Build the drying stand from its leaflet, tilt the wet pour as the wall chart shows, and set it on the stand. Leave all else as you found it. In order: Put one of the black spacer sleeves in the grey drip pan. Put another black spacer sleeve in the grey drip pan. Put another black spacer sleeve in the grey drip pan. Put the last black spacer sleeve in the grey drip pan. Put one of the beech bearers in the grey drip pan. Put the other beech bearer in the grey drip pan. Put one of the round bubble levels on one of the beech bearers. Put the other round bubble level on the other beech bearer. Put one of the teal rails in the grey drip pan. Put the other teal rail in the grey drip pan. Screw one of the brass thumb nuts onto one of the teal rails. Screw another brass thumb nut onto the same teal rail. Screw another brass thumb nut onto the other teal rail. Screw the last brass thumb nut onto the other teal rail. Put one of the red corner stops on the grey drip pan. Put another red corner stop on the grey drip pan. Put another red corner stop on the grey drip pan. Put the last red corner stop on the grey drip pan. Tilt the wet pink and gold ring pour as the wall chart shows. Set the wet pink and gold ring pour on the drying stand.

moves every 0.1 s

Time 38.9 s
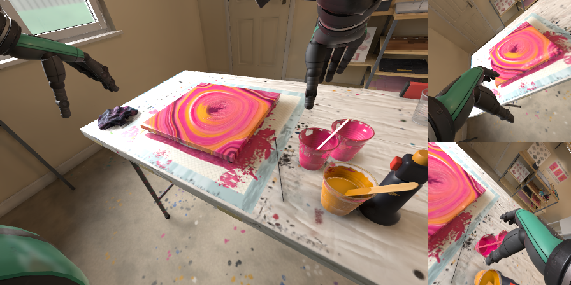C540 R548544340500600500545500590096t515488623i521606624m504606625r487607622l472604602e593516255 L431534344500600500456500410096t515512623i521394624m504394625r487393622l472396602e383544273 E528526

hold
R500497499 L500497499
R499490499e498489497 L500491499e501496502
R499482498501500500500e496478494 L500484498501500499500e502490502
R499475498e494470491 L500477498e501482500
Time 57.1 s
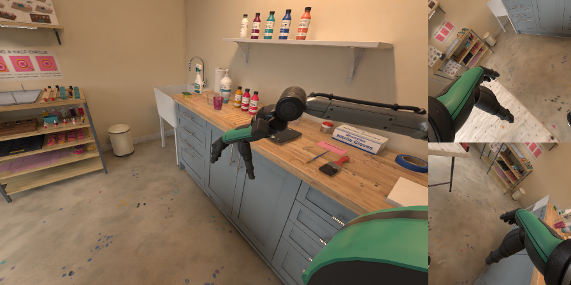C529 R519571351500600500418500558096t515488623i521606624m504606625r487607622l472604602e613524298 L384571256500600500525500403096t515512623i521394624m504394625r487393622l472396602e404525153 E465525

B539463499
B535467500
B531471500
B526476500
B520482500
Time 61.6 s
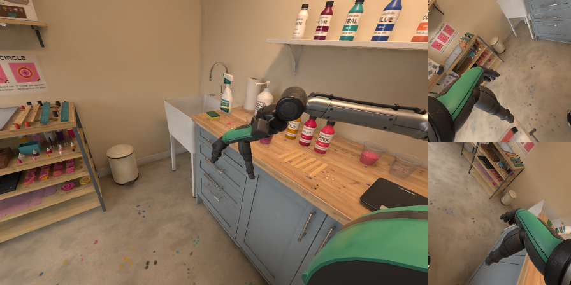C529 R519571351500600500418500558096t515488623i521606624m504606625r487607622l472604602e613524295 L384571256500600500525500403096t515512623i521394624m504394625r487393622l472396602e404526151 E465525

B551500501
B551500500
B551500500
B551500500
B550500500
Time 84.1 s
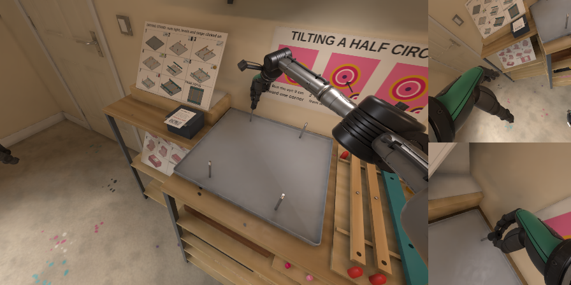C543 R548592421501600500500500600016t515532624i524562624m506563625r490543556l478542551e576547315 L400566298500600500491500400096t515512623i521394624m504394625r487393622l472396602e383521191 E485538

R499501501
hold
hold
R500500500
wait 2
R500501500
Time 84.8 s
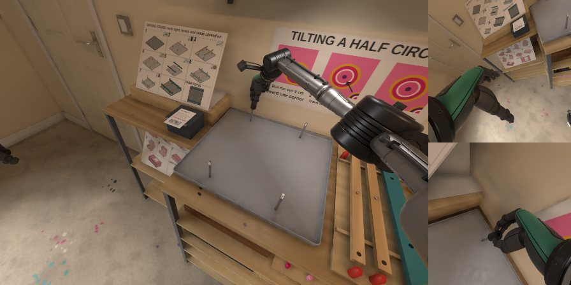C543 R548592421501600500500500600016t515532624i524562624m506563625r490543556l478542551e575547316 L400566298500600500491500400096t515512623i521394624m504394625r487393622l472396602e383521191 E485538

R500503499
R500504499
R500504500
R500504500
R500504500
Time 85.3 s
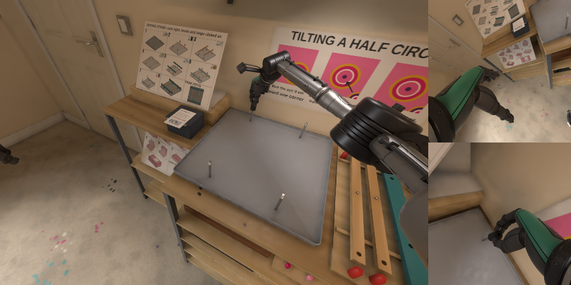C543 R548594421500600500500500600016t515532624i524562624m506563625r490543556l478542551e575548315 L400566298500600500491500400096t515512623i521394624m504394625r487393622l472396602e383521191 E485538

R500504499
R500500500t501512497i499496499m500492497
Rt501513496i499495499m500491496
hold
hold
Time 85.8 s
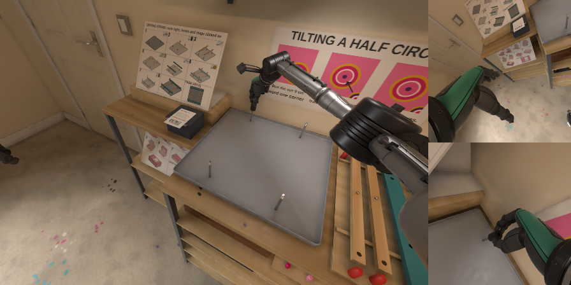C543 R548594421501600500500500600016t516532624i524562625m506563625r490543556l478542551e575548315 L400566298500600500491500400096t515512623i521394624m504394625r487393622l472396602e383521191 E485538

hold
hold
Rt500513496i499496499m499492497
Rt500510497i499497499m499493497
R501500500
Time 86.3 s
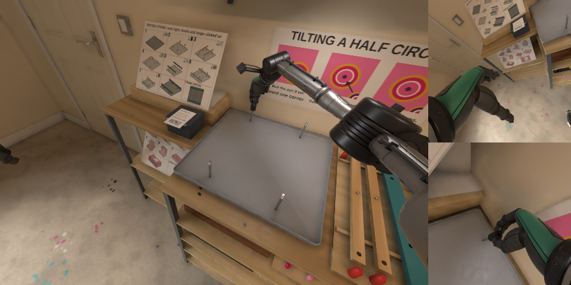C543 R548594421501600500500500600016t516532624i524562625m506563625r490543556l478542551e575548315 L400566298500600500491500400096t515512623i521394624m504394625r487393622l472396602e383521191 E485538

Rm500493497
R500501500
hold
R499502499
R500501498
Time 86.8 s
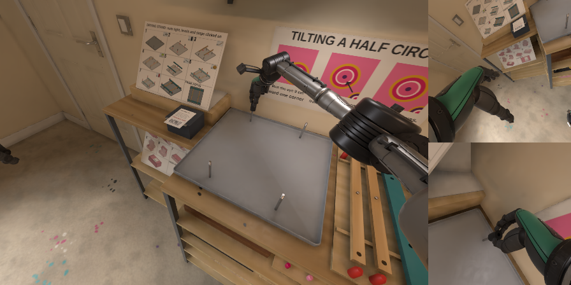C543 R548595421500600500500500600016t516532624i523562625m506563625r490543556l478542551e575548315 L400566298500600500491500400096t515512623i521394624m504394625r487393622l472396602e383521191 E485538

R501501498
R502500500
R502501501
hold
R501501501
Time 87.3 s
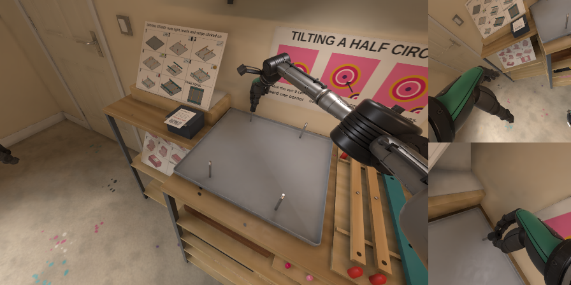C543 R548596421500600500500500600016t516532624i523562625m506563625r490543556l478542551e575548315 L400566298500600500491500400096t515512623i521394624m504394625r487393622l472396602e383521191 E485538

R500501501t499510497
hold
R500500500
hold
hold
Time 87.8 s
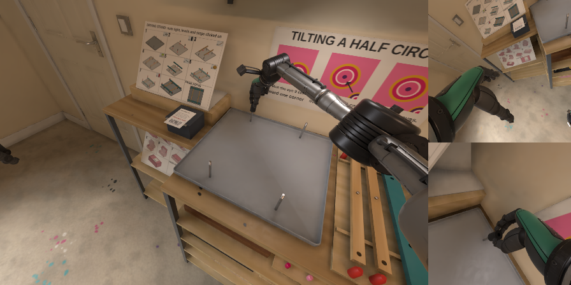C543 R548596421500600500500500600016t515532624i523562625m506563625r490543556l478542551e575548315 L400566298500600500491500400096t515512623i521394624m504394625r487393622l472396602e383521191 E485538

R500509499
R500518499
R500523500
R501523500
R500520500
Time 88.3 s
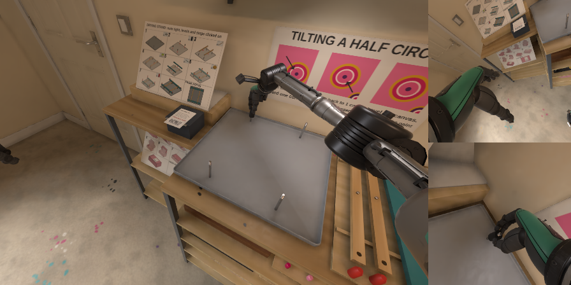C543 R548604421500600500500500600016t515532624i523562625m506563625r490543556l478542551e573552315 L400566298500600500491500400096t515512623i521394624m504394625r487393622l472396602e383521191 E485538

R500517499t499510497
R500512499
R501509500t499508498i500497499m500495498
R501505500t500502500i500499500m500498500
Rt500499500i500501500m500501500
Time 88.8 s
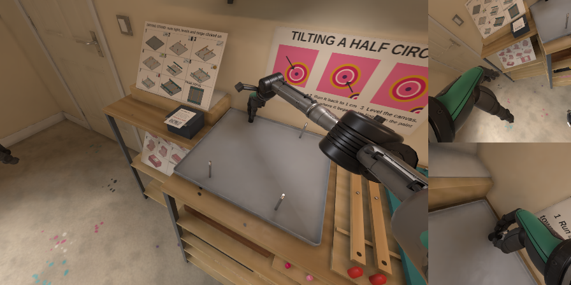C543 R548610421500600500500500600017t515531624i524562625m506563625r490543556l478542551e572554315 L400566298500600500491500400096t515512623i521394624m504394625r487393622l472396602e383521191 E485538

Rt500499500m500501500
Rt500498500i500502500m500502500
Rt500497500i500503500m500502500
Rt500494500i500506500m500505500r500499502l500499501
Rt500492500i500509500m500507500r500497503
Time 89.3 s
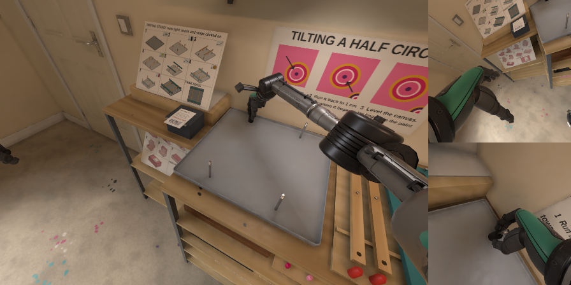C543 R548611420501600500500500600025t515527624i524567625m506567625r490542556l478541551e572554315 L400566298500600500491500400096t515512623i521394624m504394625r487393622l472396602e383521191 E485538

Ri500506501r500498506l501498505
Rt500496500r500499504l501499504
Ri500501500
Rr500501504l500500502
Rr500500504
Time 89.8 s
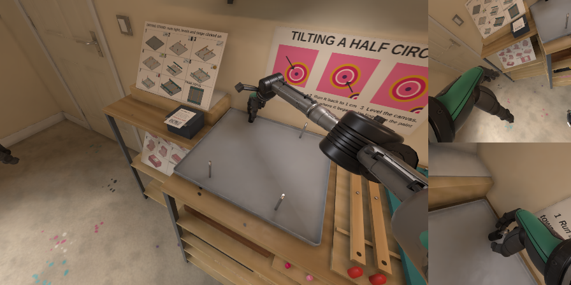C543 R548611420501600500500500600037t515521624i524573625m506573625r490540562l478540556e572554315 L400566298500600500491500400096t515512623i521394624m504394625r487393622l472396602e383521191 E485538

Rr500501503l500500502
Rr500500502
Rl500500502
hold
R500498500l501500501
R500487500l501500501
R501472500
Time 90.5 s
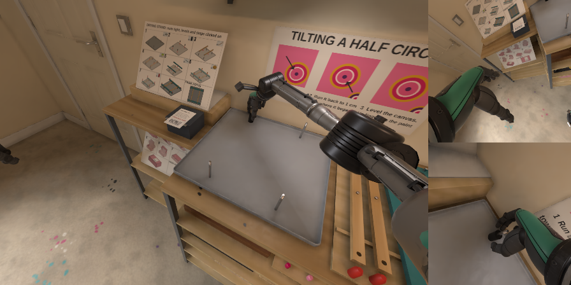C543 R548609420501600500500500600038t515521624i524573625m506573625r490540566l479539559e572553315 L400566298500600500491500400096t515512623i521394624m504394625r487393622l472396602e383521191 E485538

R504459498
R510453494500501500500
R524462487
R538476480500501500500e545494484
R547490476
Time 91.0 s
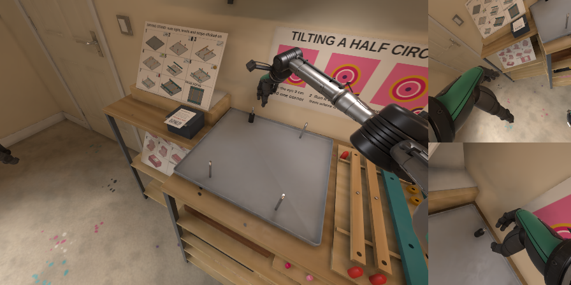C543 R557590416501600501501499600038t515521624i524573625m506573625r490540566l479539560e587549311 L400566298500600500491500400096t515512623i521394624m504394625r487393622l472396602e383521191 E485538

R550497474499501501500
R551500473499501501500
R550500474
R550500474499501500500
R550501474
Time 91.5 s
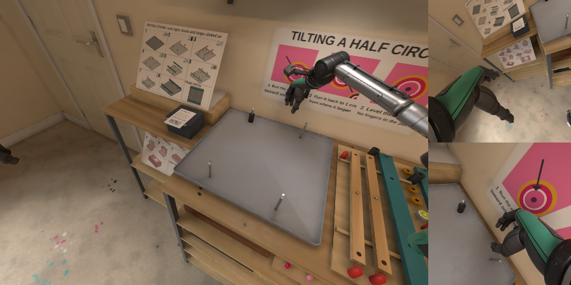C543 R583589402500600501503499600038t515521624i524573625m506573625r490540566l479539560e608547296 L400566298500600500491500400096t515512623i521394624m504394625r487393622l472396602e383521191 E485538

R550500474500501500500
R550500474500501500500
R550500474499502500500
R549500474
R549500474
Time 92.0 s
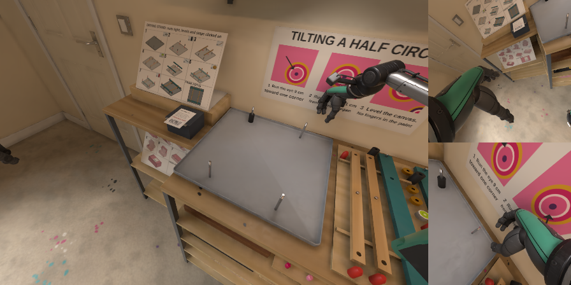C543 R609589389501600500505500600038t515521624i524573625m506573625r490540566l479539560e622541280 L400566298500600500491500400096t515512623i521394624m504394625r487393622l472396602e383521191 E485538

R549499474500501500500
R550499474
R550500474500501501500
R549500474
R548501475500502500500
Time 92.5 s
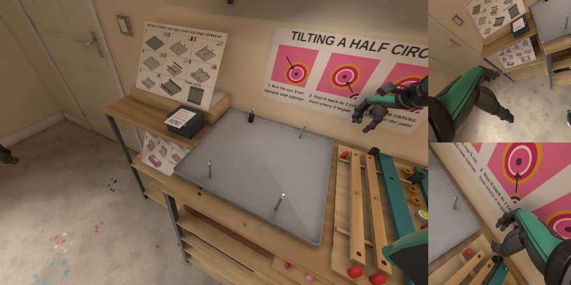C543 R632589376500600501506499600038t515521624i524573625m506573625r490540566l479539560e627530267 L400566298500600500491500400096t515512623i521394624m504394625r487393622l472396602e383521191 E485538

R545506477
R539513480
R525522487
R511527494
R503525499
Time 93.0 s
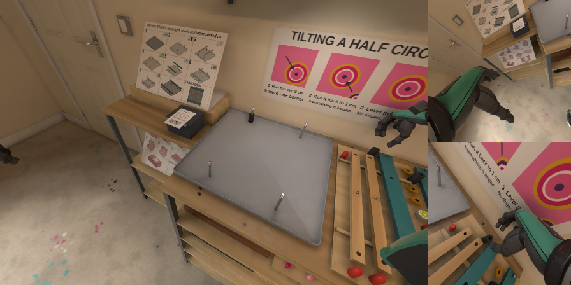C543 R651597366500600501508499600038t515521624i524573625m506573625r490540566l479539560e628528264 L400566298500600500491500400096t515512623i521394624m504394625r487393622l472396602e383521191 E485538

R501519500
R500510500
hold
hold
hold
hold
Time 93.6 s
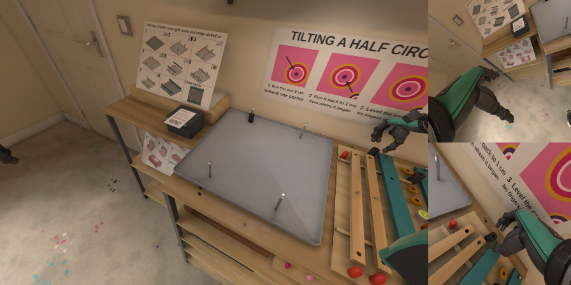C543 R652603366500600501508499600038t515521624i524573625m506573625r490540566l479539560e628530265 L400566298500600500491500400096t515512623i521394624m504394625r487393622l472396602e383521191 E485538

R499508500499500500500
R499516499
R499518499
R500513500
R500507500
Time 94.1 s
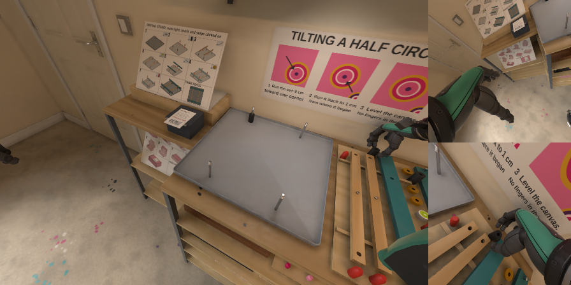C543 R651608366500600500508500600038t515521624i524573625m506573625r490540566l479539560e627532266 L400566298500600500491500400096t515512623i521394624m504394625r487393622l472396602e383521191 E485538

hold
hold
Rt500503500i500498500m500497500
Rt500508500i500492500m500492500
Rt500512500i500489500m500488500
Ri500490500m501495500
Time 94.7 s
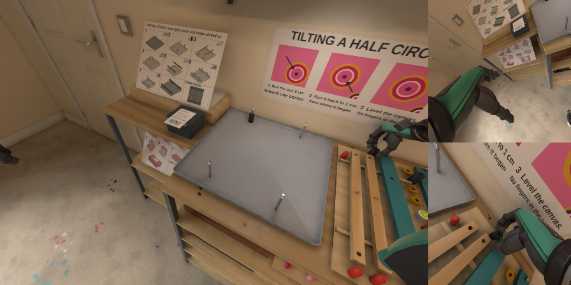C543 R651610366500600500508500600027t515526624i524568625m506567626r490540566l479539560e627532267 L400566298500600500491500400096t515512623i521394624m504394625r487393622l472396602e383521191 E485538

Rt500504500i500495500m500495500
Rt500501499i499500500m500497499
Rt501507497i499498499m500494497r500500498l500500498
Rt501511496i499496498m500494497r500500497
Rr500500497l501500497
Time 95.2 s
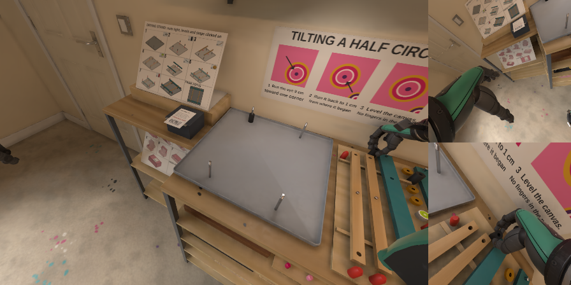C543 R651610366500600500508500600016t516531624i523562625m506563625r490540565l479539558e627532267 L400566298500600500491500400096t515512623i521394624m504394625r487393622l472396602e383521191 E485538

Rm500493498r500500497
Rt500510498r500500497l501501498
Rr500500497l500500498
Rr500500497l500500498
R500498500
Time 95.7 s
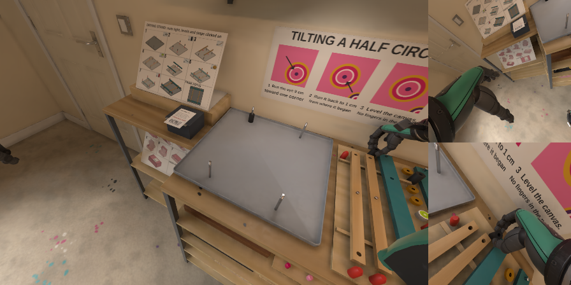C543 R651609366500600500508500600016t516531624i523562624m507563626r490540561l479540555e627532267 L400566298500600500491500400096t515512623i521394624m504394625r487393622l472396602e383521191 E485538

R500487500m499493497r500501497l500501498
R499473500
R498459500500497499500
R495452502500494499500r499501498l500501498
R483456508500492500500
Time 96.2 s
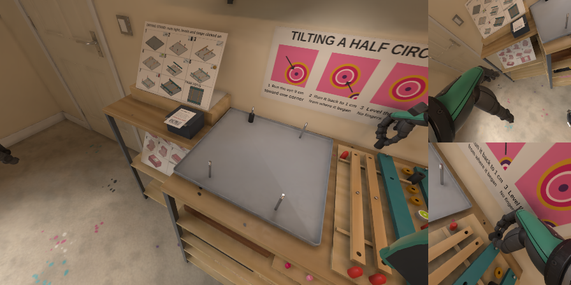C543 R650594367501600500504500600016t516531624i523562624m506562625r490541557l479541552e628528263 L400566298500600500491500400096t515512623i521394624m504394625r487393622l472396602e383521191 E485538

R469466515499492501500t500511497r500501499
R458482521499492500500t500513496i499495499m500492497r500502499
R453494524500493500500t499510497i500497499m500493497
R451500524500493500500
R450500524500492500500
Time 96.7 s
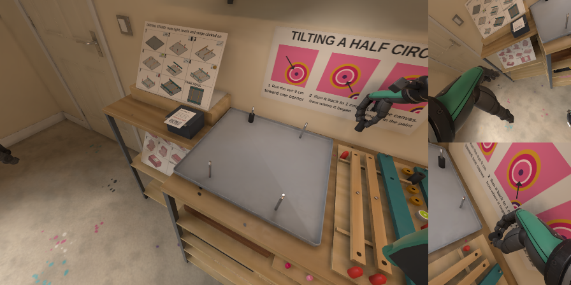C543 R632585376501600500492500600016t515531624i524562625m506563625r490543556l478542551e627532269 L400566298500600500491500400096t515512623i521394624m504394625r487393622l472396602e383521191 E485538

R450500524500492500500t500510497
R451499524501492500500e489516525
R453500523501493500500e487514526
R457500521500493500500e486511524
R463503517500495500500e487511520
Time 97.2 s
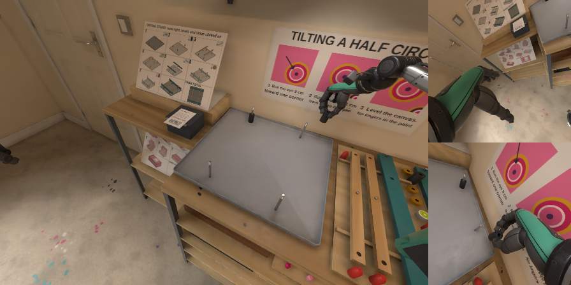C543 R604585389501600500476501597016t515531624i524561624m506563625r490543556l478542551e620540282 L400566298500600500491500400096t515512623i521394624m504394625r487393622l472396602e383521191 E485538

R471505514500497500500e488509517
R482510508
R492512504
R498509501
R500503500
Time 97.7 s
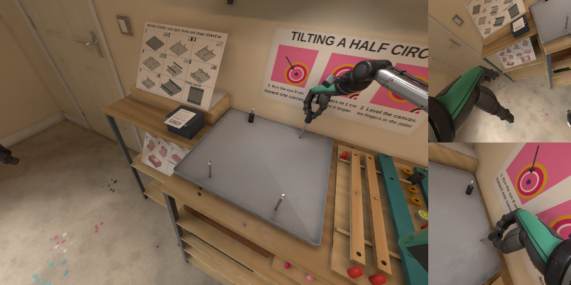C543 R596590393501600499474501597016t515531624i524561624m506563625r490543556l478542551e617544287 L400567298500600500491500400096t515512623i521394624m504394625r487393622l472396602e383521191 E485538

hold
hold
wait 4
R501500499
hold
hold
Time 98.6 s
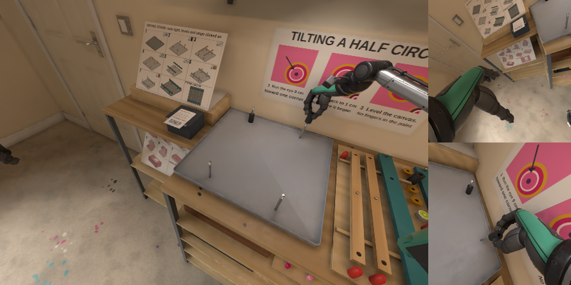C543 R596590393501600500474501597016t515531624i524561624m506563625r490543556l478542551e617544287 L400566298500600500491500400096t515512623i521394624m504394625r487393622l472396602e383521191 E485538

hold
R499501500
R499503500
R499504500
R500503501
R500502501
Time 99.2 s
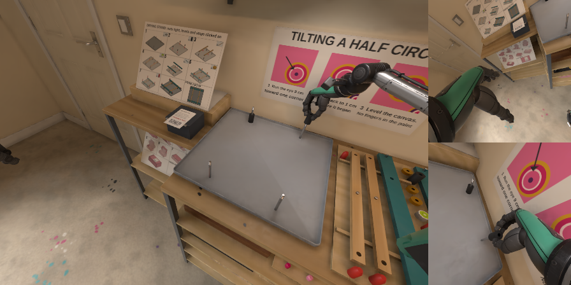C543 R596591393501600500474501597016t515531624i524561624m506563625r490543556l478542551e617544287 L400566298500600500491500400096t515512623i521394624m504394625r487393622l472396602e383521191 E485538

hold
R499501499
R499502499
R500502499
R501501499
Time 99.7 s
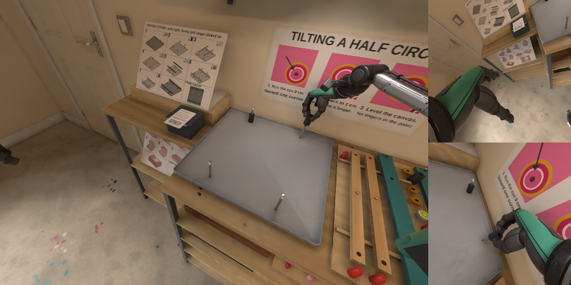C543 R596592393501600500474501597016t515531624i524561624m506563625r490543556l478542551e617544287 L400566298500600500491500400096t515512623i521394624m504394625r487393622l472396602e383521191 E485538

R502501499
hold
R501501501
R500501501
hold
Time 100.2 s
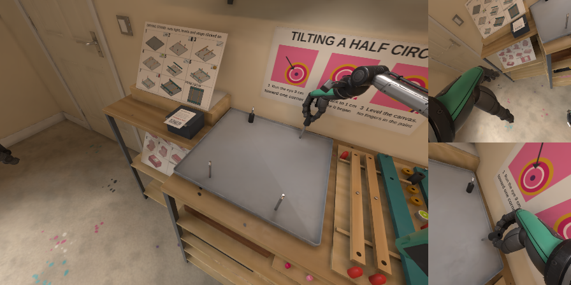C543 R596593393501600500474501597016t515531624i524561624m506563625r490543556l478542551e617545287 L400566298500600500491500400096t515512623i521394624m504394625r487393622l472396602e383521191 E485538

hold
hold
R499501499
R499503499
R499504499
R500504500
